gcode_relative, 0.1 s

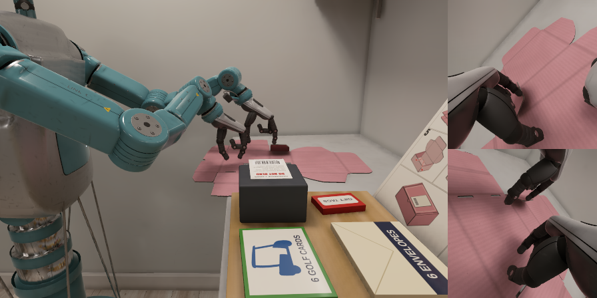R 562 34 857, 0 0 -100, 100 9 0, 14, tips 16 27 123, 17 69 125, 6 44 71. L 668 112 879, -5 2 -100, -97 24 5, 44, tips 15 -9 124, 15 -93 125, 6 -43 74. Base. Camera 417 -763 1118, 14 95 -28, 99 -16 -4

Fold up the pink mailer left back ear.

T1 G91 G1 X4.3 Y-10.0 Z5.1 A0.9 B0.9 C-1.4 S33.3
T1 M100 (thumb) 0.6 10.8 0.6
T1 M100 (index) -0.3 -10.8 0.6
T2 G91 G1 X-9.1 Y-0.5 Z1.7 A-0.1 B-1.2 C-1.4 S46.2
T2 M100 (index) 0.2 3.6 0.0
